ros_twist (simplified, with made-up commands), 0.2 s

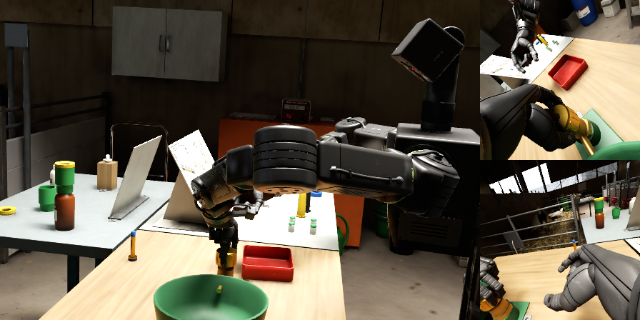R 479 -54 962, 4 82 -58, 100 -5 0, 27, tips 12 12 104, 12 66 105, 5 36 62, -8 33 56, -18 33 50. L 454 129 914, 0 1 -100, -8 100 1, 38, tips 13 -14 104, 21 -65 105, 5 -65 105, -8 -33 50, -18 -33 45. Base. Camera 121 1199 1339, 28 -94 -18, -95 -29 6

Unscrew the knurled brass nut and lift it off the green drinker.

right_twist: {linear: {x: 0.000, y: 0.000, z: 0.000}, angular: {x: 0.00, y: 0.00, z: 0.00}}
right_gripper: {position: 0.027}
right_thumb: {thumb_x: 0.000, thumb_y: 0.000, thumb_z: 0.000}
right_index: {index_x: 0.000, index_y: 0.000, index_z: 0.000}
right_middle: {middle_x: 0.000, middle_y: 0.000, middle_z: 0.000}
right_ring: {ring_x: 0.000, ring_y: 0.000, ring_z: 0.000}
right_little: {little_x: 0.000, little_y: 0.000, little_z: 0.000}
left_twist: {linear: {x: 0.000, y: 0.000, z: -0.003}, angular: {x: 0.00, y: 0.01, z: 1.39}}
left_gripper: {position: 0.024}
left_thumb: {thumb_x: 0.000, thumb_y: 0.000, thumb_z: 0.000}
left_index: {index_x: 0.000, index_y: 0.000, index_z: 0.000}
left_middle: {middle_x: 0.000, middle_y: 0.000, middle_z: 0.000}
left_ring: {ring_x: 0.000, ring_y: -0.002, ring_z: -0.005}
left_little: {little_x: 0.000, little_y: 0.000, little_z: 0.000}
cmd_vel: {linear: {x: 0.000, y: 0.000}, angular: {z: 0.00}}
